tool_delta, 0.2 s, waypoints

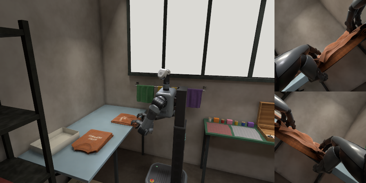R 24 878 1871, -71 69 10, -68 -72 17, 55, tips 17 12 124, 27 82 125, 6 85 125, -16 81 121. L -42 883 1702, -67 69 28, 63 72 -28, 67, tips 17 -11 124, 29 -103 125, 6 -85 125, -16 -81 121. Base. Camera 1680, 0 26 97, 100 1 0

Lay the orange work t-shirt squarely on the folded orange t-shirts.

R501498499493502500493t500504500i500496500m500497500r500495500 L499503498508500500493t499495500i500500500m500507500r500503500 B500500500
